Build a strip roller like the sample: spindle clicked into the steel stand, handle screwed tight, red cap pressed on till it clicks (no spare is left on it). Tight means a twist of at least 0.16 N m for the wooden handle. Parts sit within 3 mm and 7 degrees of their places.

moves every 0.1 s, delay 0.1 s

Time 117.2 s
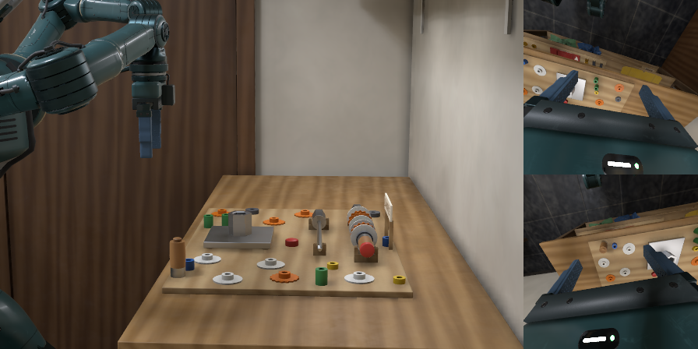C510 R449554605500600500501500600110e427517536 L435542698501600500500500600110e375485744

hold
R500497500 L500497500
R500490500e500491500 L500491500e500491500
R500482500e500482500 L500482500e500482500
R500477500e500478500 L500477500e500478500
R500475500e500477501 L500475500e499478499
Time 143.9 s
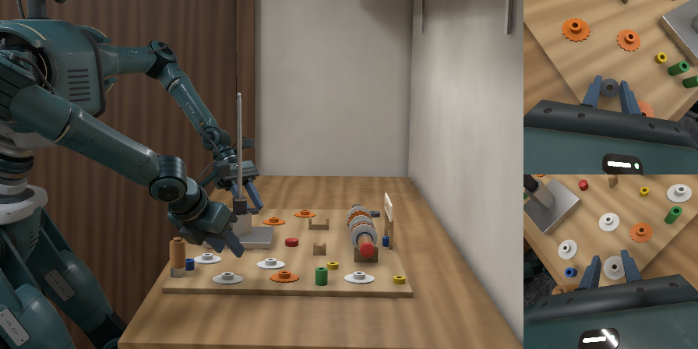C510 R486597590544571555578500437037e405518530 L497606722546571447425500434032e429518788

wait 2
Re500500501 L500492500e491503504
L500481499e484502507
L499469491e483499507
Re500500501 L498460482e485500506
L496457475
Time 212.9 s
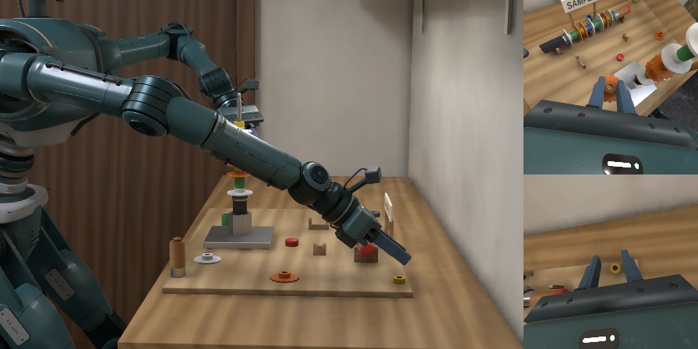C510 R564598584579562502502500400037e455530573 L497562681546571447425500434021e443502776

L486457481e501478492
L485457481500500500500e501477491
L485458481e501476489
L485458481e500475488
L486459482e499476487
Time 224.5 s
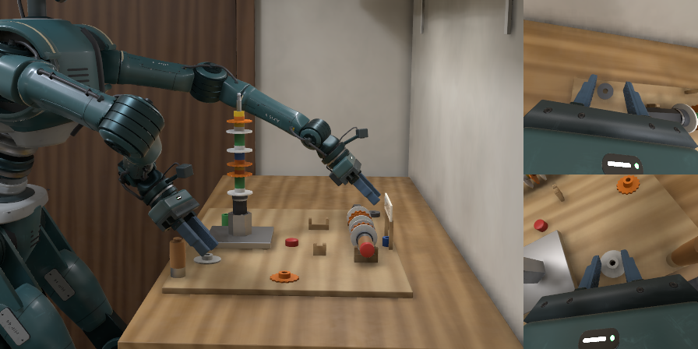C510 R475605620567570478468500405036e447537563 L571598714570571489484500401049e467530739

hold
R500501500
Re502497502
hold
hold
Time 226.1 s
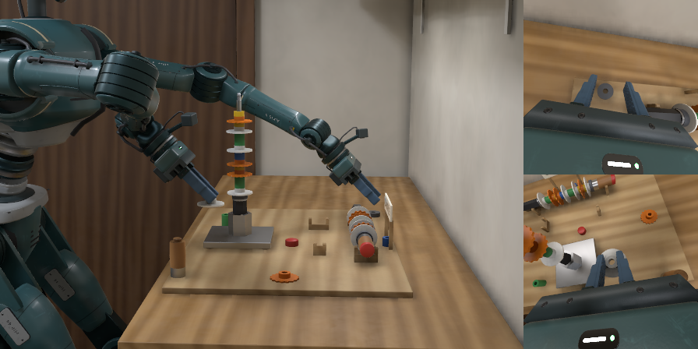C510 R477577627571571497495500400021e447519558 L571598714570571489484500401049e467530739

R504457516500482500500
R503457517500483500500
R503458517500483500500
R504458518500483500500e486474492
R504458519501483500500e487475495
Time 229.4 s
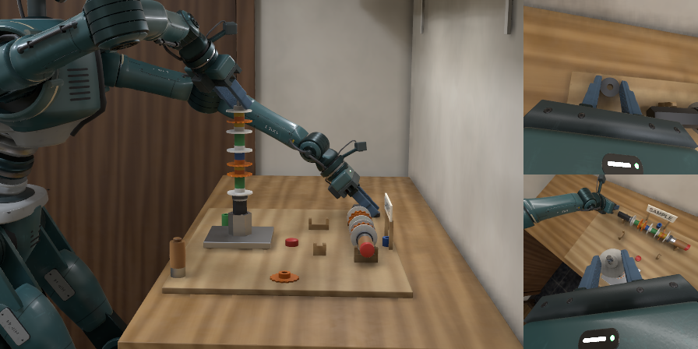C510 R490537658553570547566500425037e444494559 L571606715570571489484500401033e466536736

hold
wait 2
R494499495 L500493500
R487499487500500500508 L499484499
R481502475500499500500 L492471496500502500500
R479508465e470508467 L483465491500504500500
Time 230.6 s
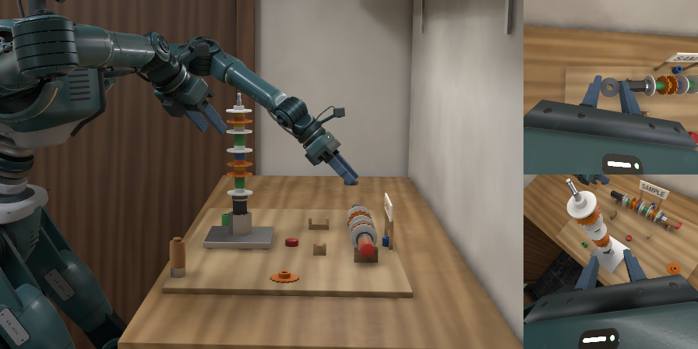C510 R476551630550570550571500429045e417507535 L552581704567571479470500405033e461512757

R487537467500497500500 L465469478500509500500
R487537467500497500500 L465469478500508501500e488479514
R488537467500497500500 L465469478499508501500e489477510
R488538466499497500500 L464469478499509501500
R488537466499497500500 L464469478500509500500
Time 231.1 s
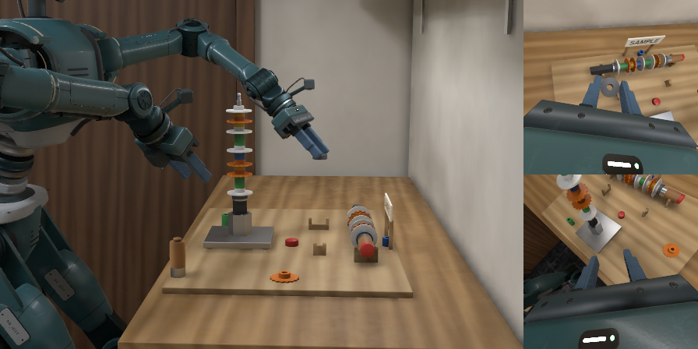C510 R469569614548570553574500433045e398516528 L534566693563571469457500410033e455503763

R487537467500497500500 L464468478500509500500
R488534469500497500500 L464469478500509501500
R492526477 L465469478500508501500
R495517485499498500500 L465469478500508500500e491481502
R497508492 L465468478500509500500
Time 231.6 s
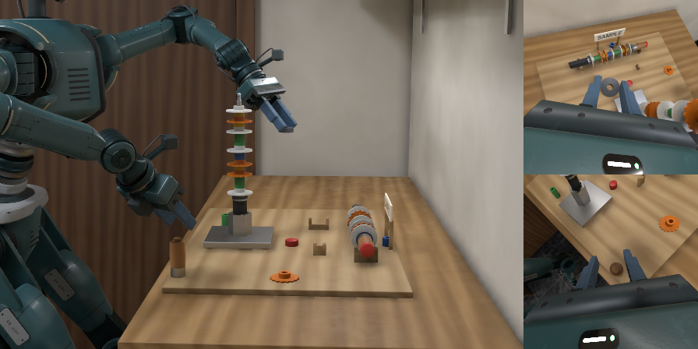C510 R463587598545570555577500437045e383519527 L514548681558571459443500418033e449494767

L464469478500509500500
L464469478500508500500
L465469478500508501500
L465470478500509501500e493481494
L467472480500508500500
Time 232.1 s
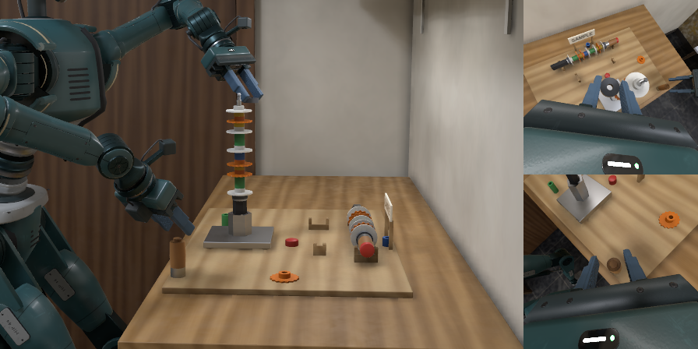C510 R463588597544571555578500438045e382519527 L494531668550571451430500428033e445485767

R500500500 L475478485500506500500
L485487490500504501500
L493494495
hold
hold
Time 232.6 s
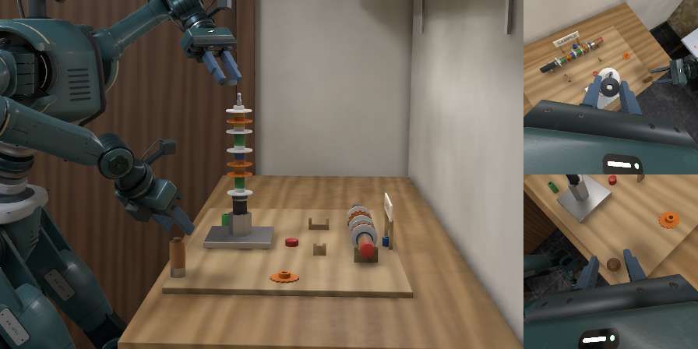C510 R463588597544571555578500438045e382519527 L484523662546571447425500434033e443479764

hold
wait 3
R500509499 L506500494
R500518499 L512501487
R501521499 L514504483
R501522499 L513506485
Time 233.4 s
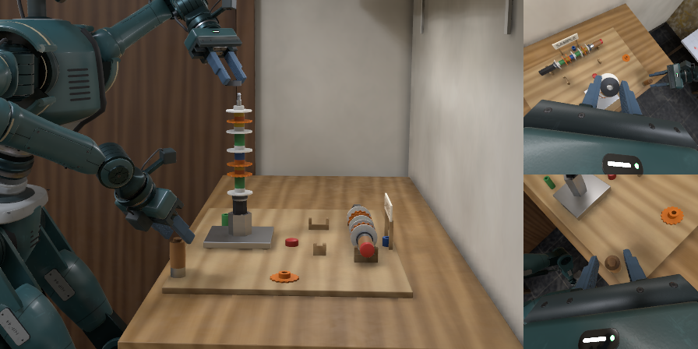C510 R463593597544571555578500438045e384520527 L487523659546572447425499434033e446478761

R500519499 L507509492
R500514500500500500460 L502512498
R499508500500500500460 L499513500
R500503500500500500460 L499513500500500499516e502501499
R500501500500501500465 L500512500e502501499
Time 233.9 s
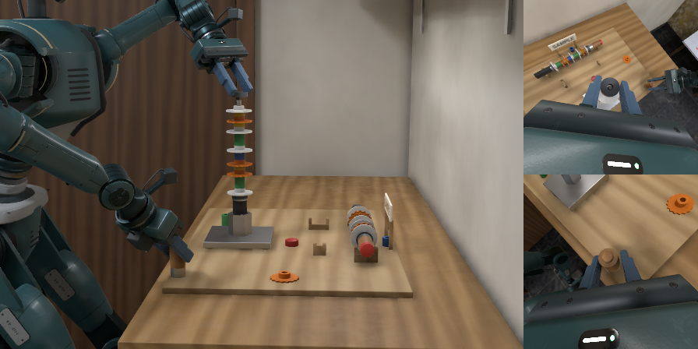C510 R463601597544571555578500438031e389521527 L490529656546571447425500434033e450480757

L500510500e502503500
L500507500e501502500
hold
hold
hold
R500492500 L495498506
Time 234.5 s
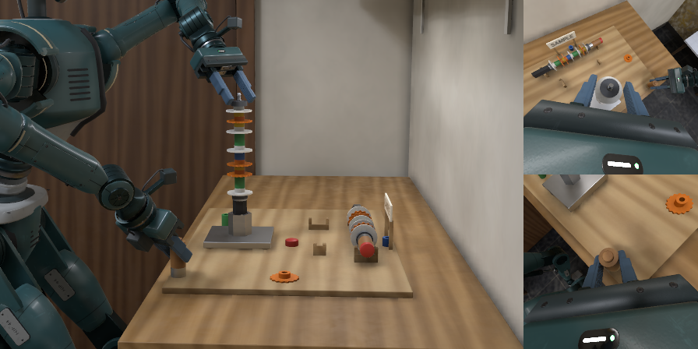C510 R463601597545570555578499437028e389521527 L490533655546571447425500434049e450480756

R500482501 L490497513500500501497
R503469507500498500500 L489495520501497503500
R506459514500497500500 L492492525502493506500
R509457520500497500500 L499491525504490508500
R511458525500496500500 L504490524505488510500
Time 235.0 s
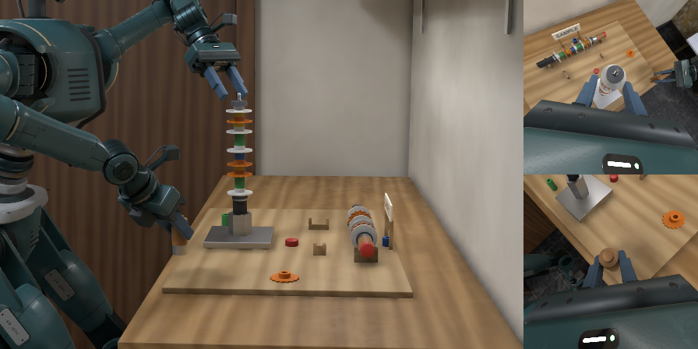C510 R464588600543571556579500439028e386519527 L486530664546574450428497430046e445480763

R512459527500495500500 L505490523505486511500
R512457528501496500500 L505490523505486511500e493490500
R511457528501496500500 L505489523505487511500e494490499
R511458527500495500500e530486506 L505489523505487511500
R512458527500495500500e532483507 L504490523504486511500
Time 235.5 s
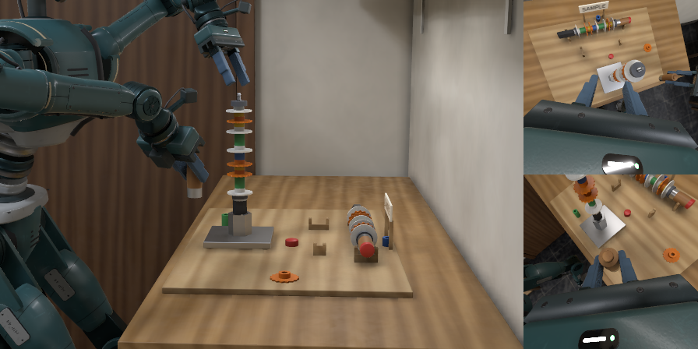C510 R470565614539571559584500445028e397516528 L488525677539586468449491415046e441476764

R513457528500496500500e533480510 L504490523505486511500
R512458528500496500500 L504489523505487510500
R511458527500496499500 L504489522505487510500
R512457527501496499500 L504488522505487510500
R512458526501496500500 L503489522505487511500
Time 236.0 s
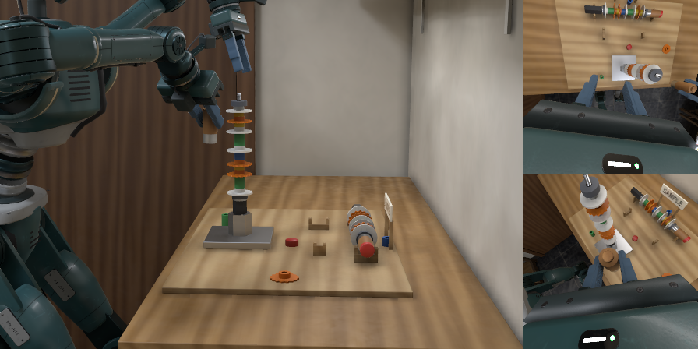C510 R477539631533571562588500453028e418503536 L490518691524596485476491403046e440473763

R512458526500496500500 L503489523505486511500
R511461525500496500500 L504489522505486511500
R508470519500497500500 L503489521504487510500
R505481512500498500500 L502489520504488509500e501493493
R502491506 L502491515504491507500
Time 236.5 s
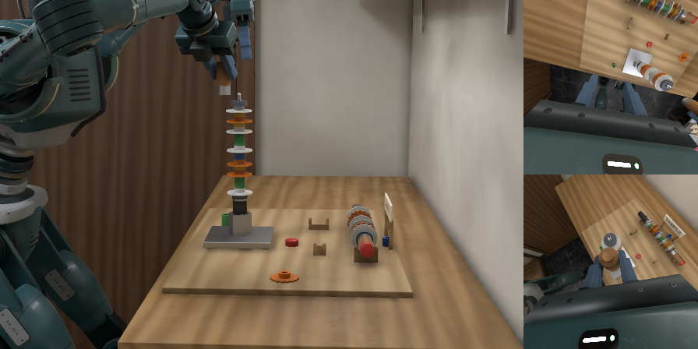C510 R483520643529571564591500459028e429495545 L492513702508600496501496400046e441471760

L501494509503494505500
R501500499501500499500 L501498504
hold
R500500500500500500500 L500500500500500500500
hold
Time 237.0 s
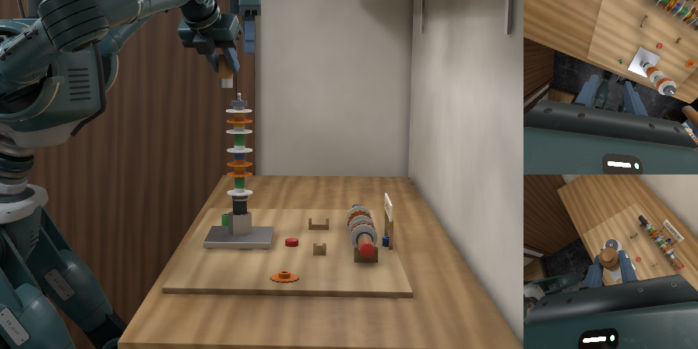C510 R483517644529570565592500460028e430494546 L492510707500600500511500401046e441470758

hold
hold
R503500508 L500500500500478499500
R507501517 L500500500501457499500
R510501525e517490519 L500500501501450499500
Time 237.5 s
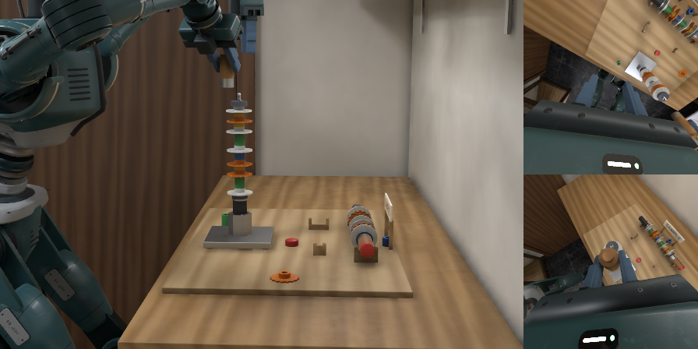C510 R484517647529571565592500460028e431494547 L492510706500600500533500406046e441469758

R512502527 L500500501500452499500
R509503522 L500500500500471499500
R506506515 L500500500500490500500
R503508507 Le498497498
R501509502
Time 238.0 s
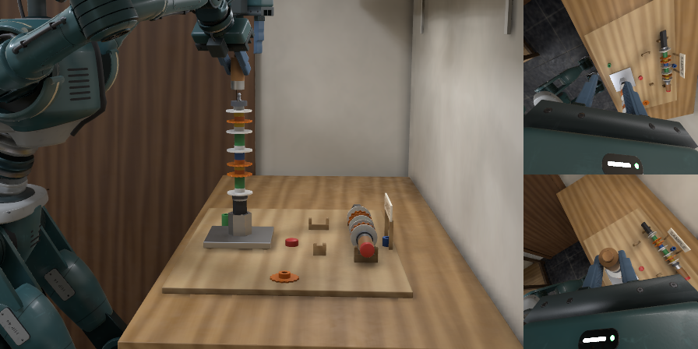C510 R489520658528571565592500460028e439490556 L492510707499600500578501438046e439466756

R500509500
R500509499500501500500
R501510499499508501500
R501510499498515502500 L501501500
R501510499498518502500
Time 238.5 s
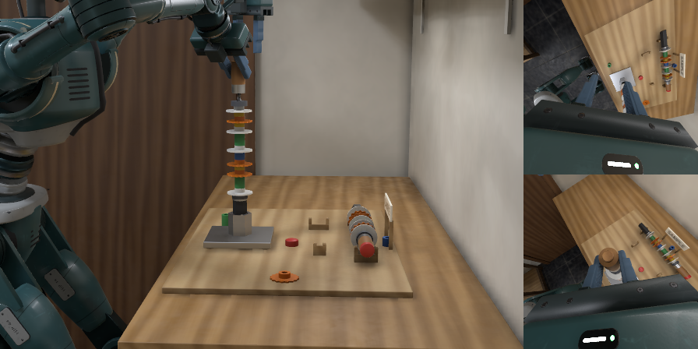C510 R489521658535569563588499452028e439490556 L492510707499600500578500437046e438465756

R501506500499518501500
R499501499500518501500e496479510
R500501499500518501500
R500501499500518501500
R500501499500518501500
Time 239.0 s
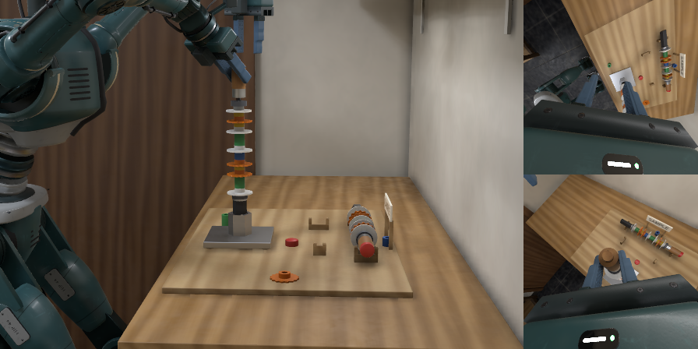C510 R490523658554570547567499425028e437480560 L492510707499600500578500437046e438465756

R500501499500518501500
R500500498500518501500e500483519
R500500498500519501500
R500500498500519501500
R499500498500518501500
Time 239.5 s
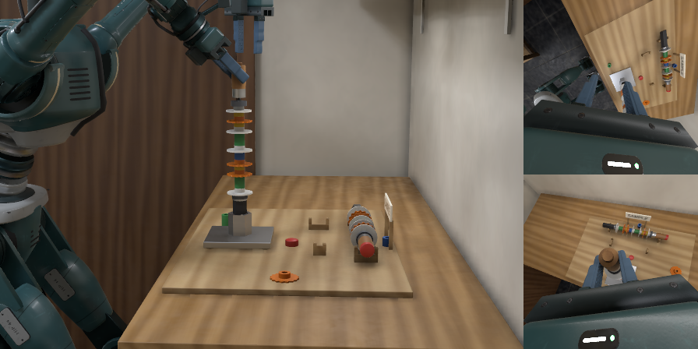C510 R490523657567570526537500407028e438471570 L492510707499600500578501437046e438465756

R499500499500517501517
R499500499500511501500
hold
hold
R501499500
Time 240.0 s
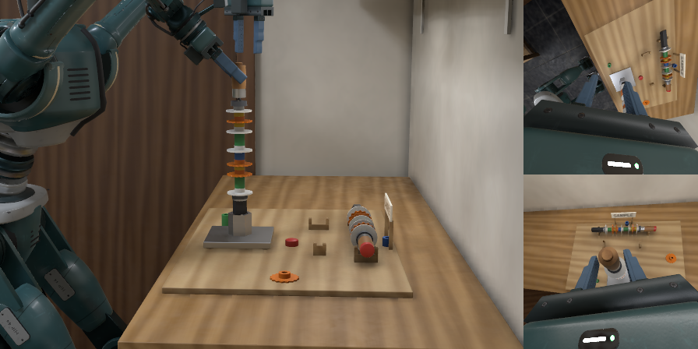C510 R490523657570570512518500402045e439467578 L492510707499600500578501437046e438465756

hold
R500500500
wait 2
R492499499 L500500494500497500500
R483500496500499500500 L499500486500494500500
R477507492500496500500e491498488 L498500475501490500500
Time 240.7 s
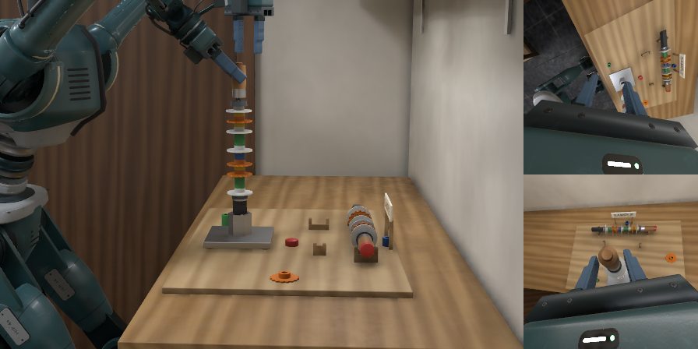C510 R489523657570570513518500402045e438467578 L492510706499600500579500439046e438465755

R477518488500493500500e492504481 L497500466501486499500
R486531483500488500500e498517472 L497501462500483499500
R494542481500484501500e502530464 L497501460500483499500
R497546481500482501500e500536463 L498501460500483500500
R497548481500482500500e497540463 L498500460500483500500
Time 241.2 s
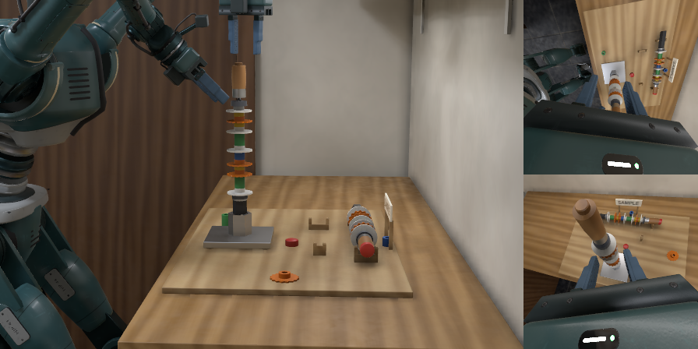C510 R480536650567570525535500406045e436474565 L491510688500600501592500462046e441460742

R496546481500482500500e492539465 L497500461500483499500
R496546481500482500500e488537468 L497500460499483499500
R496547481501482500500e485539470 L497500461499483499500
R497547481501482501500e483544472 L498501464500484500500
R499545481500483500500e483542477 L498501473500488500500
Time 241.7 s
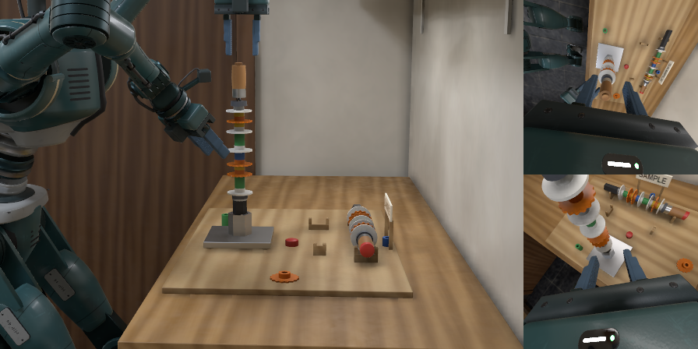C510 R478562639554570546565500424045e431495546 L489510665500600500600500494046e443457723

R501543483500484499500e487532485 L499500482500493500500
R505538489500487500500e497522495
R511534493500490500500e507517504 L500500499500499500500
R518530499499493500500e515514509
R523525504499495500500e519514512 L500500500
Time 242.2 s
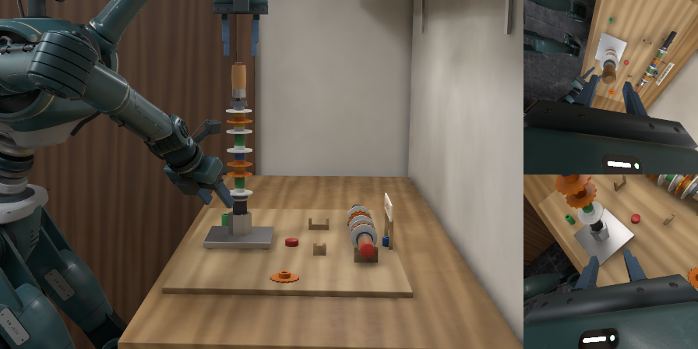C510 R480585631539570559583500445045e427512540 L489510657499600501600501507046e443458715

R529520510500498500500e524514517
R534516515500501499500e527511523 Le501501500
R540512520500504499500
R544507524500506500500
R544506524500507500500
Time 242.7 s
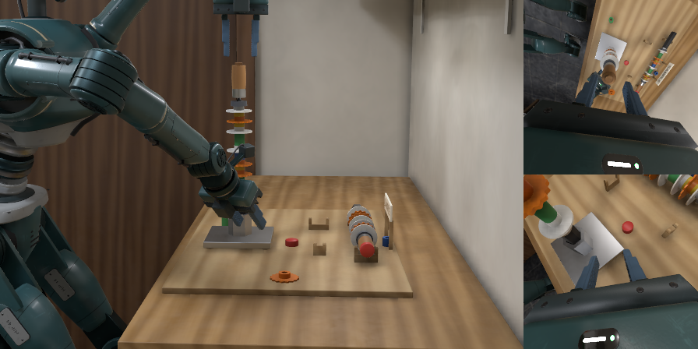C510 R500596639539570559584500445045e444520555 L489510657499600501600501507046e444458715

R542505523500507500500e525508535
R532504518499505500500
R521502511499503499500
R511501505500502499500
hold
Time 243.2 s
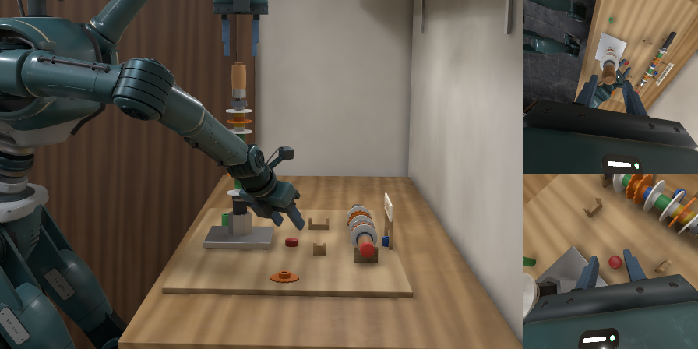C510 R517599649544571555579500438045e453522567 L489510657499600501600501507046e444457715

hold
hold
hold
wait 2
L500504500500497500500
L499510499500493499500
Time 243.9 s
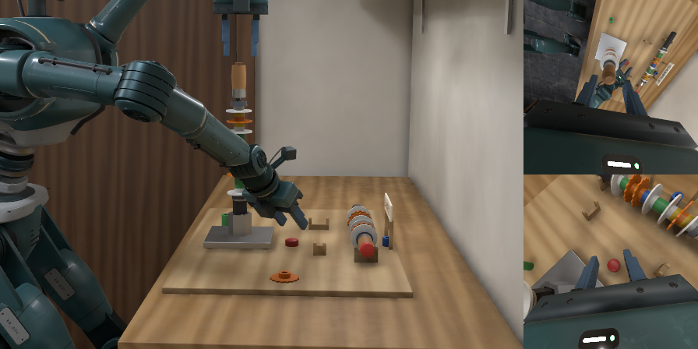C510 R518599649545570555578500438045e453523568 L489510657499600501600501507046e444457715

L499517498500488499500
L499521499500485500500
L499524499500483500500
L499523500500483500500
L499517500500487500500
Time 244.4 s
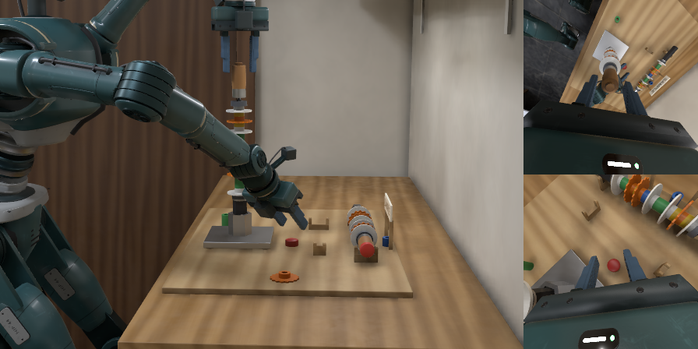C510 R518599649545570555578500438045e453523567 L488521656499600501594501534046e444458714

L500511500500492499460
L500506500500496499460
L500502500500499500460
L500501500500500500466
hold
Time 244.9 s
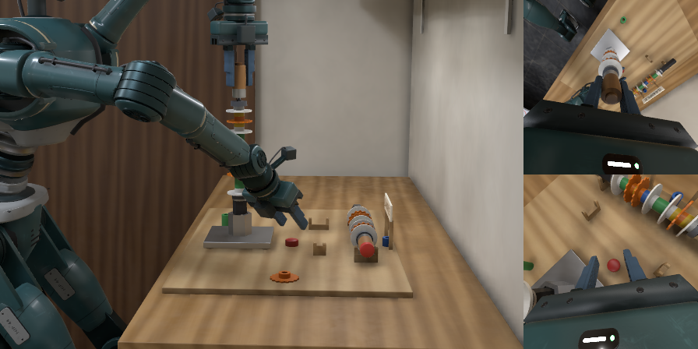C510 R518599649545570555578500438045e453523567 L488525656500600500590500544029e444458714

hold
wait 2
L500501500500523501500
L500501500499546501500
L500501500499554502500
L500501500500555502500
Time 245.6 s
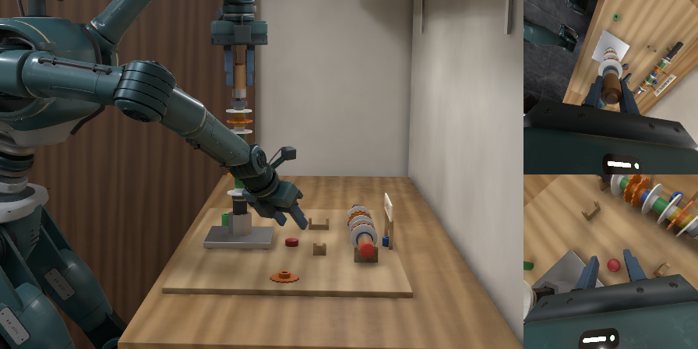C510 R517599649545570555578500438045e453523567 L488525656500600500599500512029e446460716

L501501500500554502500
L501501500500554503500e510514506
L501501499500555503500
L501501499500555502500
L501501499500554502500
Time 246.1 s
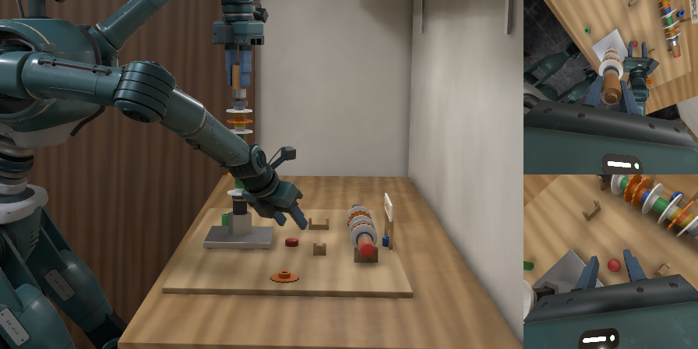C510 R517599649545570555578499438045e453523567 L488525656500600500559500419029e452467721

L501501499500554502500
L501501498500555502500
L502501498500555502500e508511500
L502502498500554502500
L502502497500554501500
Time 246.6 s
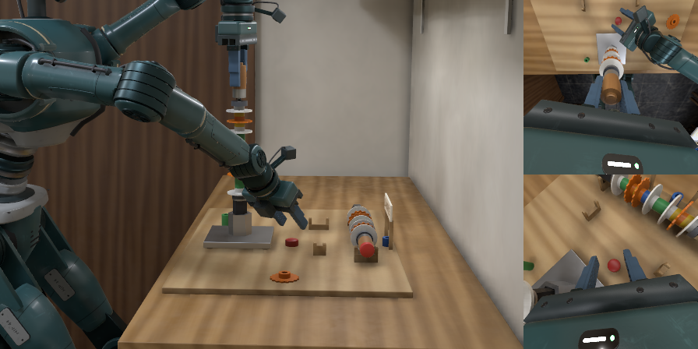C510 R517599649545570555578499438045e453523567 L488525657499600500460500408029e457474724

L502502497499554501500
L502502497499554502500
L501502497499554502500
L501502497499554502500
L500502497499555502500e505509500
